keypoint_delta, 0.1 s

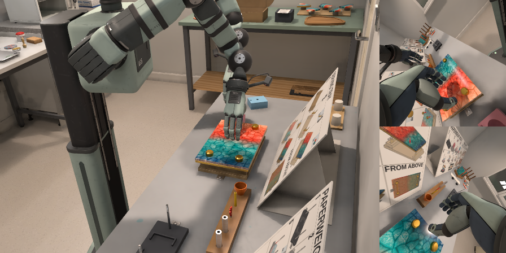R 102 541 903, -1 100 0, -29 -1 -96, 45, tips 12 10 104, 17 68 105, 3 68 105, -11 68 102. L 101 542 1144, -1 100 0, 30 0 95, 44, tips 13 -11 104, 18 -68 105, 3 -68 105, -11 -68 102. Base. Camera 700, -3 49 87, 100 7 0

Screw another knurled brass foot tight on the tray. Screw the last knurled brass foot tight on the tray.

R497493493479499498521499502t500501500i500500500m500500500r500500500 L503493507479500506521500491t500500500i500500500m500500500r500500500 B500500500
